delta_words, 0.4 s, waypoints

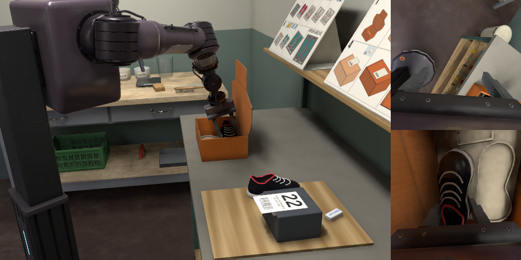R 98 547 1363, 26 97 3, -96 26 -8, 54. L -283 334 1498, 15 98 12, 85 -19 49, 110. Base. Camera 1449, -2 37 93, 100 5 0

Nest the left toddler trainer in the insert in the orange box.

R right 1 down 5 near 1 tipaway 0 close 10 L right 0 B500500500
